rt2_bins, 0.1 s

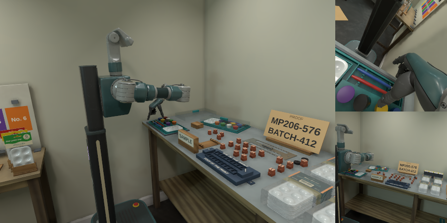R 344 167 70, 0 0 -100, -100 2 0, 71, tips 15 -12 123, 15 105 124, 6 43 76, -10 40 66, -22 39 59. Base. Camera -199 -1186 488, 42 87 -25, 90 -44 -4

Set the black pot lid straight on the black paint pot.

0 129 128 128 128 126 130 71 127 129 128 129 126 129 128 128 128 128 128 128 128 128 128 128 128 128
